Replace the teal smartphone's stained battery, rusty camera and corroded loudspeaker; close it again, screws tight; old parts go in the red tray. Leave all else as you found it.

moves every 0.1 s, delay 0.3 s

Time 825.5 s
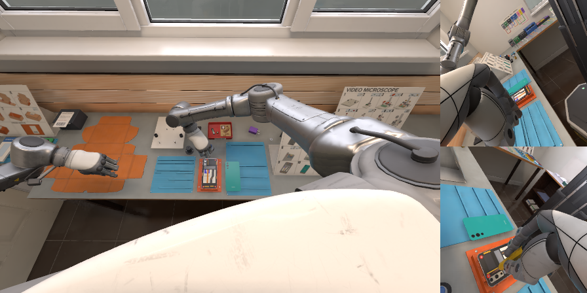C560 R483679343504600499560496420004t517542633i525561635m507562634r489536573e537594341 L399651302530595500405530500000t523452587i519450634m506453580r489456571e350568233 E482560

R501503501
R501504499
R501504498
R501502499
hold
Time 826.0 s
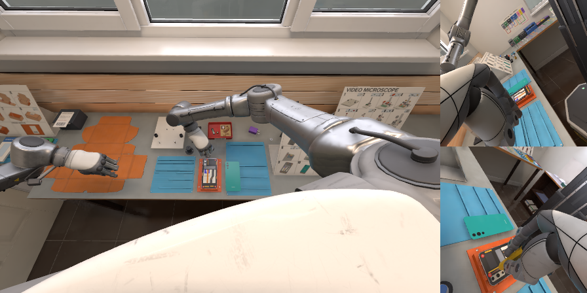C560 R483681344504600497560495420004t517542633i525561635m507562634r489536573e537594340 L399651302530595500405530500000t523452587i519450634m506453580r489456571e350568233 E482560

hold
R502499499
hold
R502500499
R502501499
R502502499
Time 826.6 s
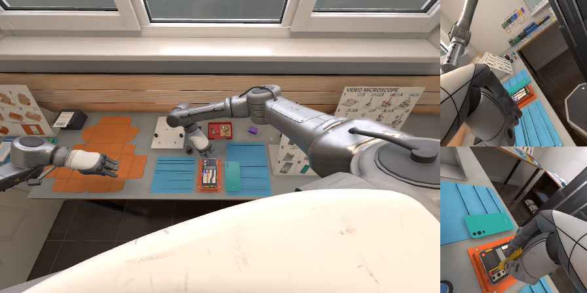C560 R483681344504600497560495420004t517542633i525561635m507562634r489536573e536595340 L399651302530595500405530500000t523452587i519450634m506453580r489456571e350568233 E482560

R501503499
hold
R502501499500501500500
R502500500500509500500
R502501500500520500500
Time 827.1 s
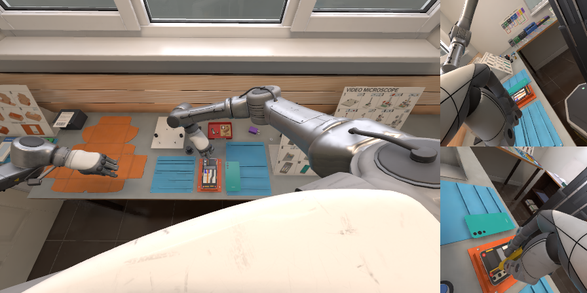C560 R483682344504600497560495420004t517542633i525561634m507562634r489536573e536595340 L399650302530595500405530500000t523452587i519450634m506453580r489456571e350568233 E482560

R502501500500532500500
R502501499500541501500
R502501499500546501500
R503500499500548501500
R503501499501548501500
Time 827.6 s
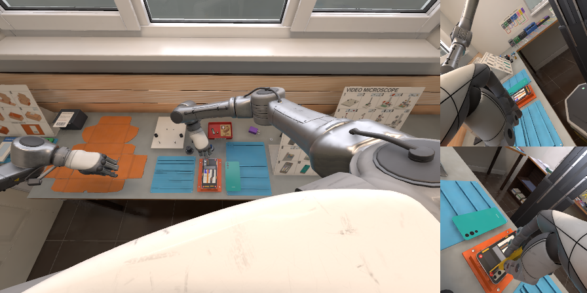C560 R483682344503600496530495405004t517542633i525561634m507562634r489536573e545598340 L399651303530595500405530500000t523452587i519450634m506453580r489456571e350568233 E482560

R502501499501547501500
R502501499501547500500
R502501500501546500500
R503501499501537501500
R503501499500526502500
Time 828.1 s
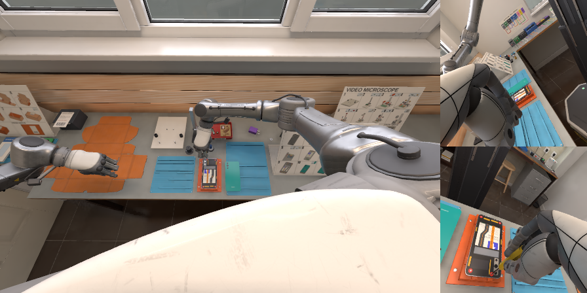C560 R482682344500600497449497414004t517542633i525561634m507562634r489536573e570604335 L398650302530595500405530500000t523452587i519450634m506453580r489456571e349568233 E482560

R502501499500514501500
R501501499500506501500
hold
hold
R502497499
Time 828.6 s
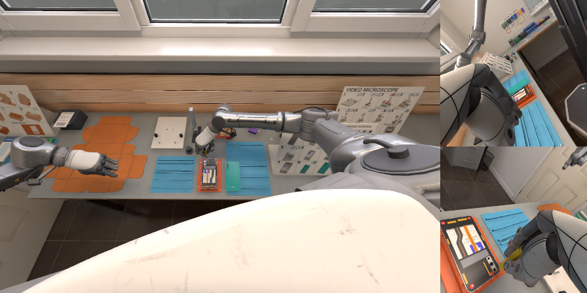C560 R482682344498600498414497448004t517542633i525561634m507562634r489536573e581608329 L398650303530595500405530500000t523452587i519450634m506453580r489456571e349568233 E482560

R502494499
R501492500
R501492500
hold
R502497499
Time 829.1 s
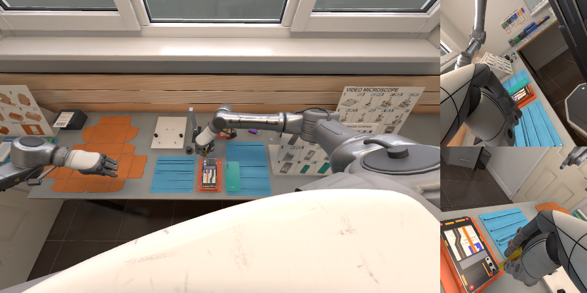C560 R482681344498600498414497449004t517542633i525561635m507562634r489536573e582607329 L398650303530595500405530500000t523452587i519450634m506453580r489456571e349568233 E482560

hold
hold
R501499499500493500500
R501499499500484500500
R500499500500471499500
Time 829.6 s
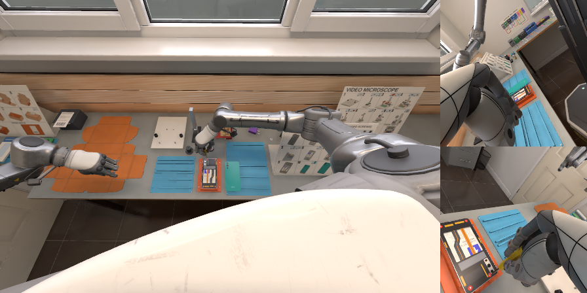C560 R483679344498600498414497449004t517542633i525561635m507562634r489536573e582607329 L398650302530595500405530500000t523452587i519450634m506453580r489456571e349568233 E482560

R500500499500459499500
R499499499500451499500
R499498498499448499500
R499497498499447499500
R500498498500447499500
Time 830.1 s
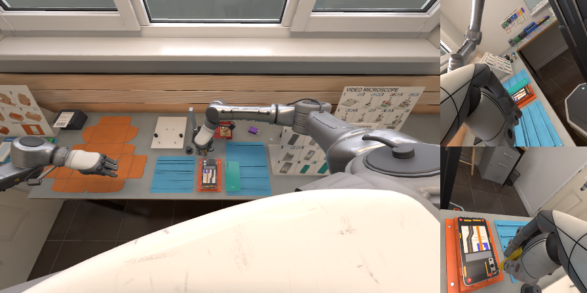C560 R483680344499600498447498415004t517542633i525561635m507562634r489536573e567602337 L398651303530595500405530500000t523452587i519450634m506453580r489456571e349568233 E482560

R501499498500449498500
R501499498500454498500e456489502
R500499499501466498500
R501499499501478499500
R501499499500489499500
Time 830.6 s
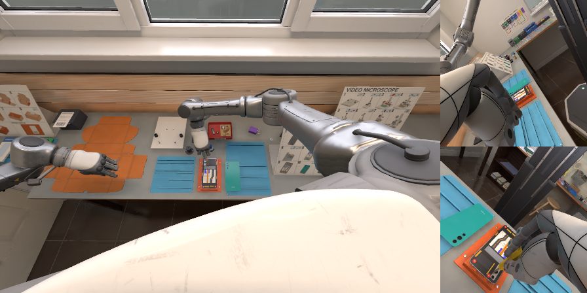C560 R483679343502600498528497404004t517542633i525561635m507562634r489536573e546597340 L399651302530595500405530500000t523452587i519450634m506453580r489456571e350568233 E482560

hold
R501499500
hold
hold
hold
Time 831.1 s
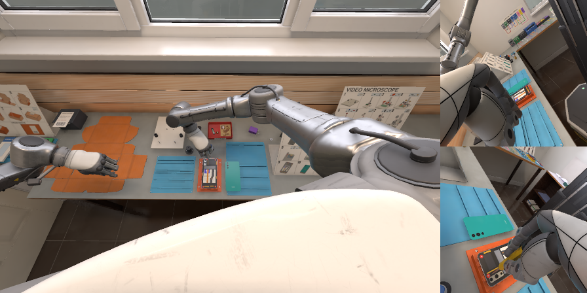C560 R482679343504600499561496421004t517542633i525561635m507562634r489536573e538595340 L399650302530595500405530500000t523452587i519450634m506453580r489456571e350568233 E482560

R502499500499500500500
R502499502498500501500
R501501502
R502503500
R502504499
R501503499
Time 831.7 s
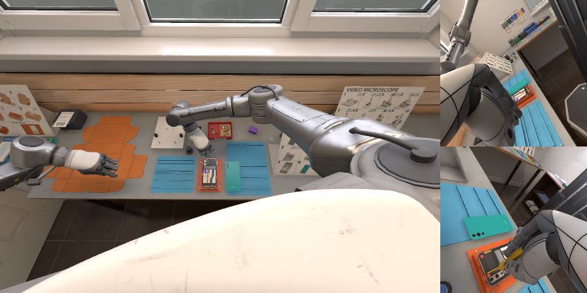C560 R483679344503600497561496421004t517542633i525561635m507562634r489536573e537595340 L399650302530595500405530500000t523452587i519450634m506453580r489456571e350568233 E482560

R501502499
hold
hold
hold
hold
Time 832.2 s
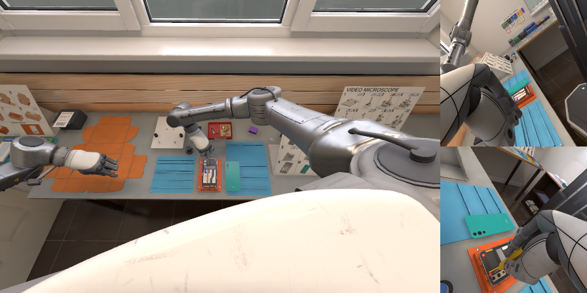C560 R483681344503600497561495421004t517542633i525561635m507562634r489536573e537596340 L399650302530595500405530500000t523452587i519450634m506453580r489456571e350568233 E482560

R501500499
R501501499
R501503499
R501503499
hold
R502502499500505500500
R502501500500514500500
R502501500500525500500
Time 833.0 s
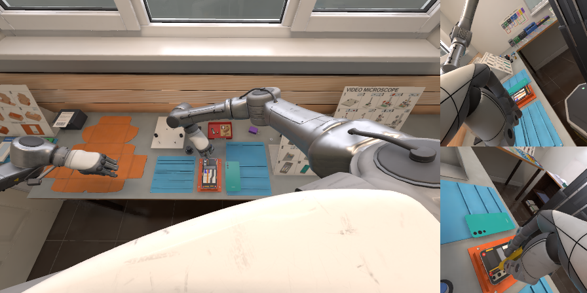C560 R482682344503600497561495421004t517542633i525561634m507562634r489536573e536596339 L399650303530595500405530500000t523452587i519450634m506453580r489456571e350568233 E482560

R502501499500536500500
R503501499500543500500
R503501499500546501500
R503501499501546501500
R503501499501546501500
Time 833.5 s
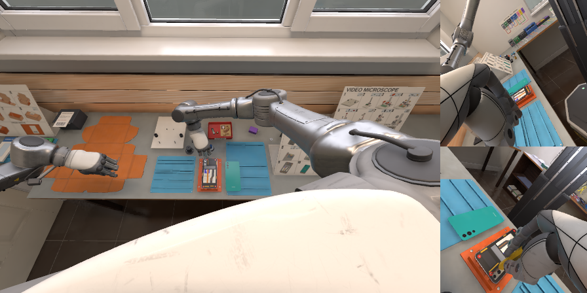C560 R482682344503600496524496403004t517542633i525561635m507562634r489536573e547599339 L399650303530595500405530500000t523452587i519450634m506453580r489456571e350568233 E482560

R503501499501546501500
R503502499501547500500
R502501499500541501500
R502501499500532501500
R502501499500520501500
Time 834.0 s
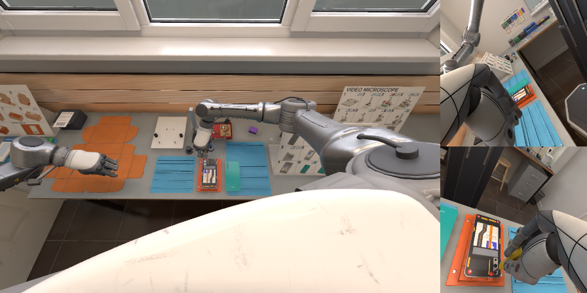C560 R482682344500600497452498412004t517542633i525561635m507562634r489536573e566604335 L398650302530595500405530500000t523452587i519450634m506453580r489456571e349568233 E482560

R502501499500509501500
hold
R502501500501501500500
hold
R502501499500500500500
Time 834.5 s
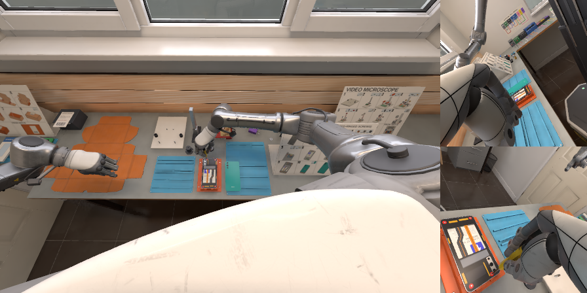C560 R482682344498600497417497445004t517542633i525561635m507562634r489536573e579609329 L398650303530595500405530500000t523452587i519450634m506453580r489456571e349568233 E482560

R501499499500500500500
R502497499
R502495499
R502492499
R501492499
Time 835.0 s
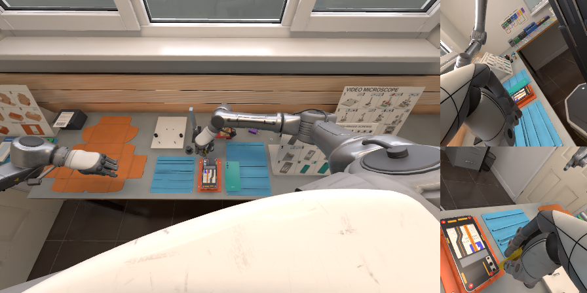C560 R482682344498600498416497445004t517542633i525561635m507562634r489536573e580609329 L398650303530595500405530500000t523452587i519450634m506453580r489456571e349568233 E482560

R501495499
hold
hold
R501499499500494500500
R501498499500486500500
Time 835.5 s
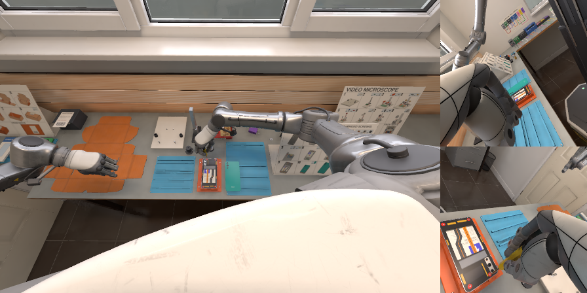C560 R482679344498600498416498445004t517542633i525561635m507562634r489536573e581608329 L398650303530595500405530500000t523452587i519450634m506453580r489456571e349568233 E482560

R501498499500473500500
R501499499500461500500
R500499499499453500500
R500498499499449500500
R500498499499448500500
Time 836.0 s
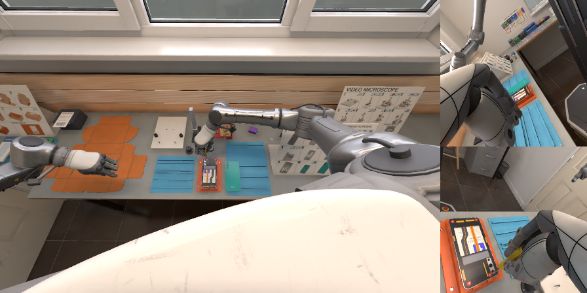C560 R482679344499600498429498430004t517542633i525561635m507562634r489536573e576606332 L398650303530595500405530500000t523452587i519450634m506453580r489456571e349568233 E482560

R501498498500448499500
R501498498501450499500
R501498499501455499500
R501499499500466499500
R501499499500477499500e478493501
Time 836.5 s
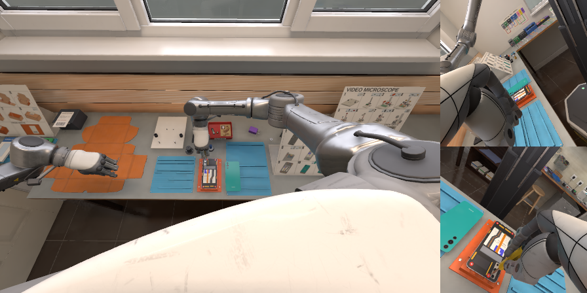C560 R483679343500600497519497402004t517542633i525561635m507562634r489536573e547598339 L399650302530595500405530500000t523452587i519450634m506453580r489456571e350568233 E482560

R502499500501489499500
R501498500501496499500
hold
hold
R501499500499500499500
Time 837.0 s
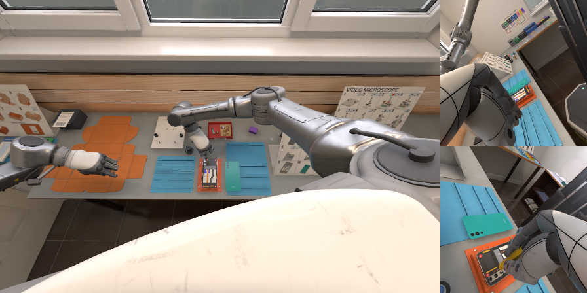C560 R483679344502600498560497420004t517542633i525561635m507562634r489536573e539596340 L399650302530595500405530500000t523452587i519450634m506453580r489456571e350568233 E482560

R501500502
R501502502499500499500
R501504500
R501504499
R502504499
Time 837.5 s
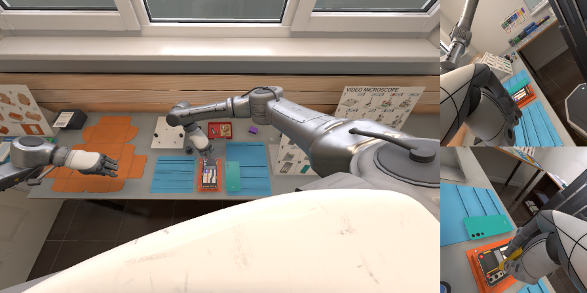C560 R483679344504600497561495421004t517542633i525561635m507562634r489536573e537596340 L399650302530595500405530500000t523452587i519450634m506453580r489456571e350568233 E482560

R502502499
hold
hold
R501500499
R501501500
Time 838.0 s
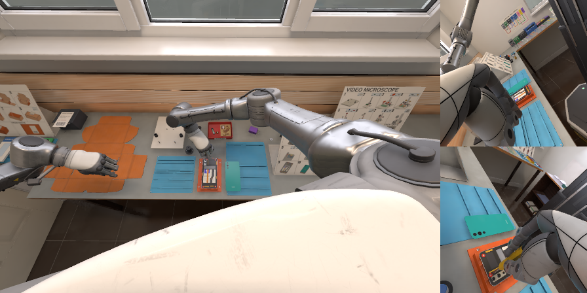C560 R483681344504600496561495421004t517542633i525561635m507562634r489536573e536597339 L399650302530595500405530500000t523452587i519450634m506453580r489456571e350568233 E482560

R501502500
R501503499
hold
R502502499
R502501500500506500500
R502501500500515500500
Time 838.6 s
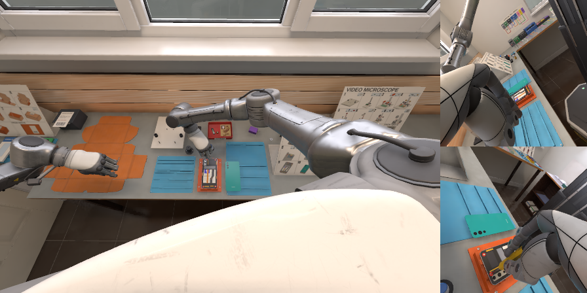C560 R482682344504600496561495421004t517542633i525561634m507562634r489536573e536597339 L399650303530595500405530500000t523452587i519450634m506453580r489456571e350568233 E482560

R502501500500528500500
R503501499500540501500
R503501499500547501500
R503500499500550501500
R503501500500550500500
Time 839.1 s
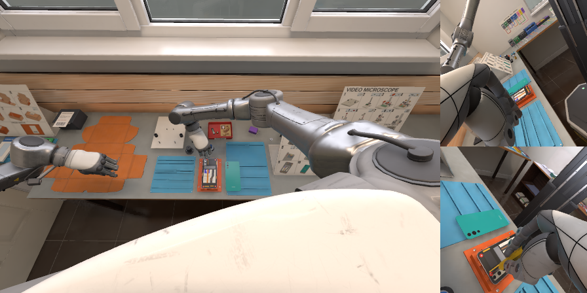C560 R482682344503600496536495407004t517542633i525561635m507562634r489536573e543599339 L399650303530595500405530500000t523452587i519450634m506453580r489456571e350568233 E482560

R502500500501550501500
R502501499501550501500
R503501499501550501500
R503501499501549500500
R502501499501546500500
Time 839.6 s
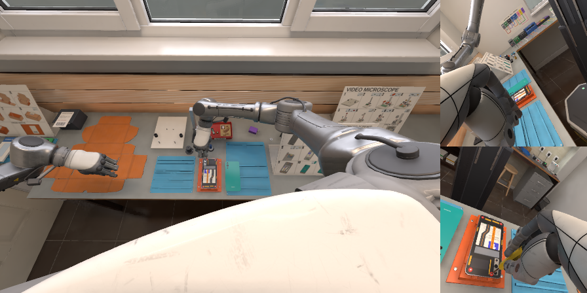C560 R482682344500600496459496409004t517542633i525561635m507562634r489536573e563605335 L398650302530595500405530500000t523452587i519450634m506453580r489456571e349568233 E482560

R501501499501543501500
R501502498501541501500
R502502498501542500500
R502501498501544499500
R502501498501541500500
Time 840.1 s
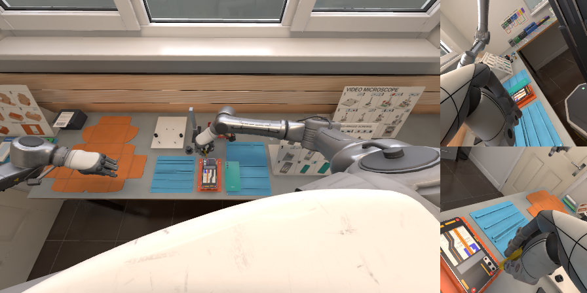C560 R482682345498600498403498478004t517542633i525561635m507562634r489536573e587617318 L398650303530595500405530500000t523452587i519450634m506453580r489456571e349568233 E482560

R501502499502534500500
R501502499502523500500
hold
R502502499501503499500
hold
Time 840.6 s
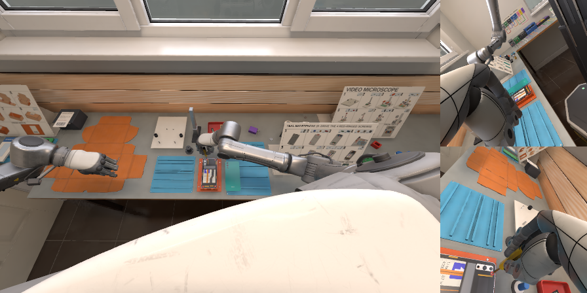C560 R482682345498600500410498544004t517542633i525561635m507562634r489536573e584634293 L398650303530595500405530500000t523452587i519450634m506453580r489456571e349568233 E482560

hold
R501497499
R502495499
R502493500
R501493500
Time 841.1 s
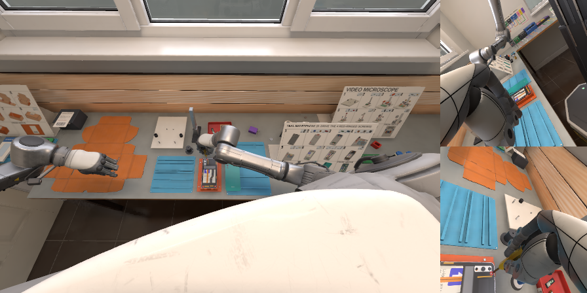C560 R482682345498600501413498548004t517542633i525561635m507562634r489536573e583635292 L398650303530595500405530500000t523452587i519450634m506453580r489456571e349568233 E482560

R501494499
hold
hold
hold
R501499500499494500500
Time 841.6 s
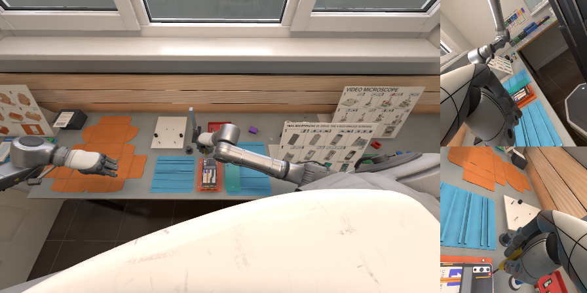C560 R482679344498600501412498548004t517542633i525561635m507562634r489536573e583634292 L398650303530595500405530500000t523452587i519450634m506453580r489456571e349568233 E482560

R501499500499486500500
R501499500500474501500
R501499499500463501500
R502498500499455501500
R502498500498450501500e492449566
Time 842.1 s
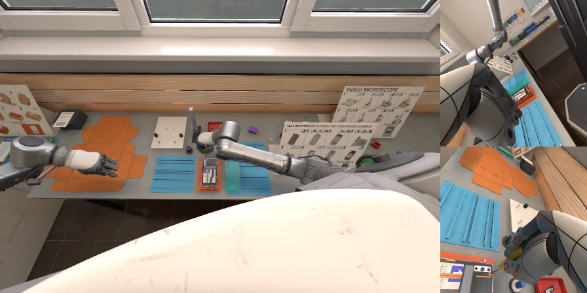C560 R482680344498600500405498530004t517542633i525561635m507562634r489536573e587629301 L398650303530595500405530500000t523452587i519450634m506453580r489456571e349568233 E482560

R502498501498449501500
R501497500498448501500
R500496500499448500500
R500497499499448500500
R500497498498448500500
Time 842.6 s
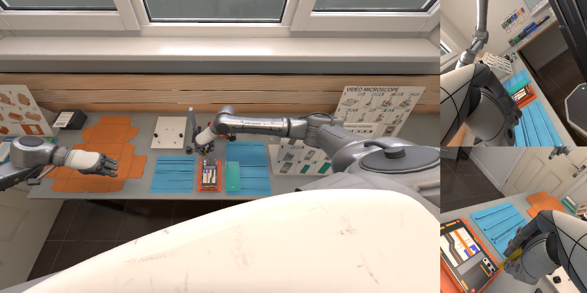C560 R482680344499600499416498446004t517542633i525561635m507562634r489536573e581607330 L398650302530595500405530500000t523452587i519450634m506453580r489456571e349568233 E482560

R500498498498448499500
R500498499499448499500
R500498499500448499500
R501498499500451499500
R501498498500455499500
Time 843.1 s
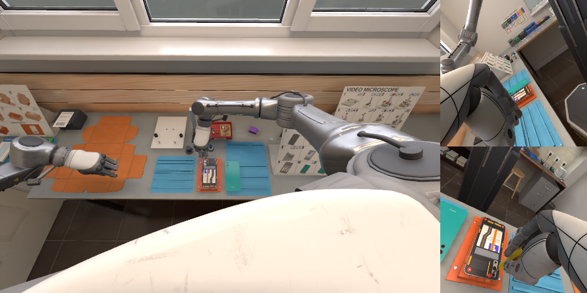C560 R482679344500600497493497400004t517542633i525561635m507562634r489536573e555599339 L398650302530595500405530500000t523452587i519450634m506453580r489456571e349568233 E482560

R501498499501466499500
R501499499501478499500
R502499499500489499500
R502499499500496499500
R501499500
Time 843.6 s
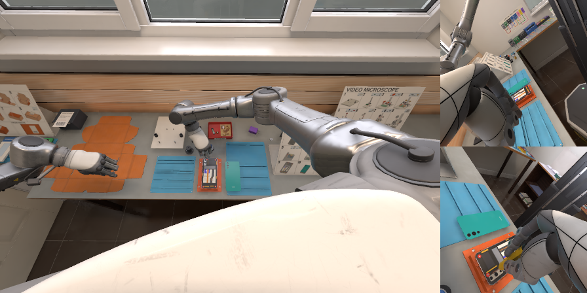C560 R483679344502600498557497418004t517542633i525561635m507562634r489536573e540596340 L399650302530595500405530500000t523452587i519450634m506453580r489456571e350568233 E482560

hold
hold
R502499500499500500500
R502499501498500499500
R502501501
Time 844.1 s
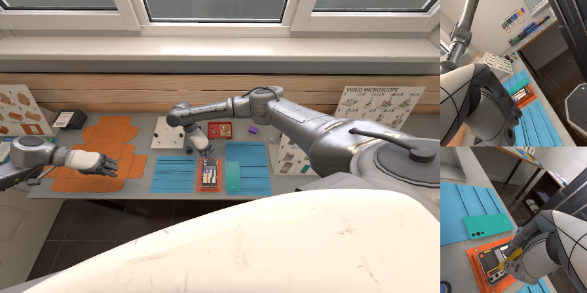C560 R482679344503600498560496420004t517542633i525561635m507562634r489536573e538596340 L399650302530595500405530500000t523452587i519450634m506453580r489456571e350568233 E482560

R501503500
R501504499
R501504499
hold
hold
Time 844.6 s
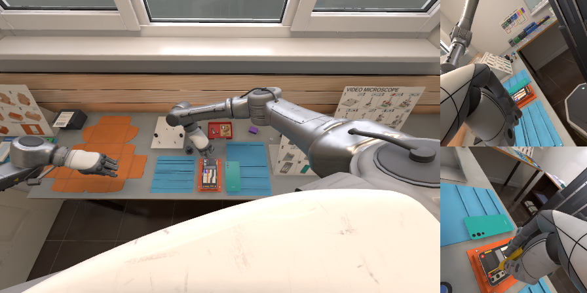C560 R483680344504600496560494420004t517542633i525561635m507562634r489536573e537596339 L399650302530595500405530500000t523452587i519450634m506453580r489456571e350568233 E482560

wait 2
R502500499
R502501499
R501503500
hold
R501502499
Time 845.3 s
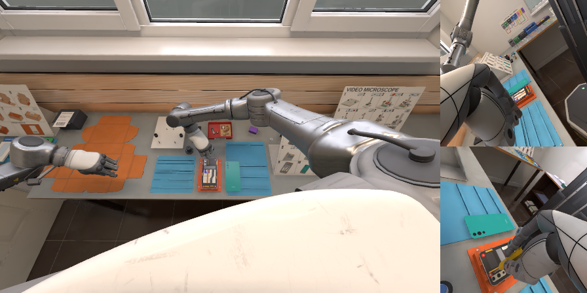C560 R483682344504600496560494420004t517542633i525561635m507562634r489536573e536597339 L399650302530595500405530500000t523452587i519450634m506453580r489456571e350568233 E482560

R502502499500505500500
R502501499500515500500
R503501500500527501500
R503501500500539501500
R503501499500547500500
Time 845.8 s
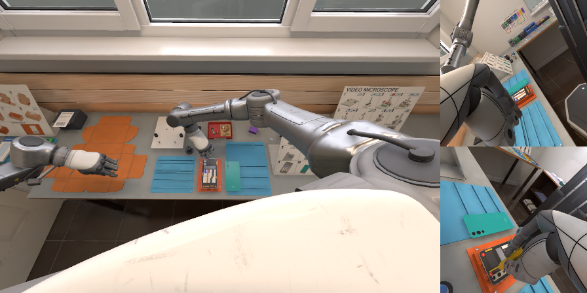C560 R483682344504600496556494417004t517542633i525561635m507562634r489536573e536597339 L399650303530595500405530500000t523452587i519450634m506453580r489456571e350568233 E482560

R502501499500549500500
R502501499500549501500
R503501500501550501500
R503501500501550501500
R503501499501549501500
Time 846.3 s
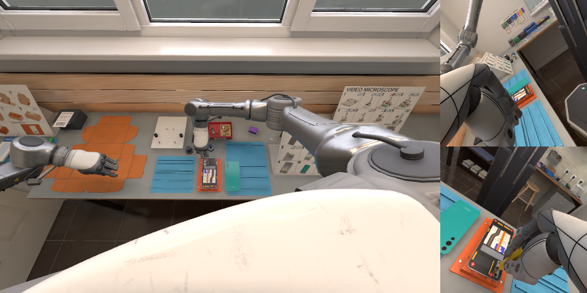C560 R482682344500600495477495403004t517542633i525561635m507562634r489536573e558603337 L398650302530595500405530500000t523452587i519450634m506453580r489456571e349568233 E482560

R502501499501548500500
R502501498501545500500
R502502499501543501500
R502502498501541501500
R502501498501536500500
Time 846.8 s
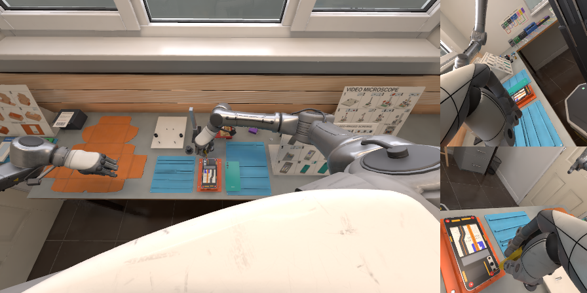C560 R482682344499600498411498454004t517542633i525561635m507562634r489536573e582611326 L398650303530595500405530500000t523452587i519450634m506453580r489456571e349568233 E482560

R501501498501529500500
R501501499501519500500
R501501499501509500500
hold
hold
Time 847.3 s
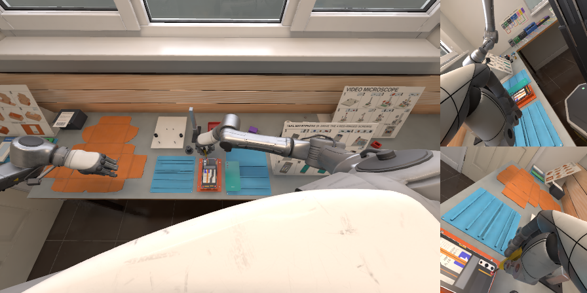C560 R482682344498600499400498509004t517542633i525561635m507562634r489536573e588623309 L398650303530595500405530500000t523452587i519450634m506453580r489456571e349568233 E482560

R502497499
R502495499
R501493499
R501492499
R501494500
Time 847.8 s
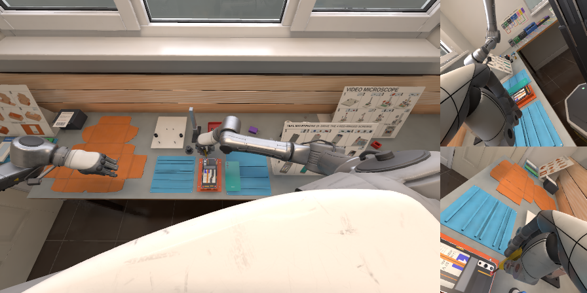C560 R483681344498600500401498512004t517542633i525561635m507562634r489536573e588624307 L398650303530595500405530500000t523452587i519450634m506453580r489456571e349568233 E482560

hold
hold
hold
R502498499500499500500
R502496499500495500500
R503496499500485500500
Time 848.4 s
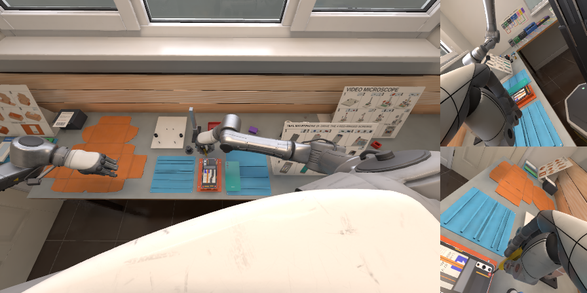C560 R482679344498600500401498512004t517542633i525561635m507562634r489536573e589623308 L398650303530595500405530500000t523452587i519450634m506453580r489456571e349568233 E482560

R504496499500474500500
R506497500499462500500e492462546
R507498500499453500500e481462547
R507498500499449500500e469468542
R507497499498448500500
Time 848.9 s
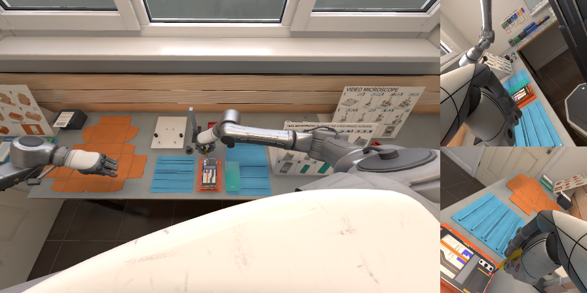C560 R484678344499600500403499477004t517542633i525561635m507562634r489536573e588613321 L398650303530595500405530500000t523452587i519450634m506453580r489456571e349568233 E482560

R507497498498448500500
R507497498498448500500
R507498498499448499500
R507498498499448499500
R507498498500448499500
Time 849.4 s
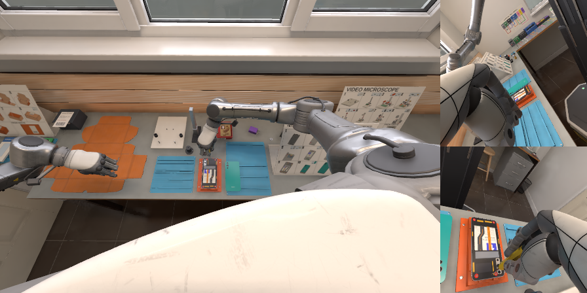C560 R488678344499600498460498408004t517542633i525561635m507562634r489536573e571601337 L398650302530595500405530500000t523452587i519450634m506453580r489456571e349568233 E482560

R507499498500448499500
R507499499501447498500e462488506
R507499498501447498500e465481509
R507498498500448499500e471477510
R507499498500450499500e474472511
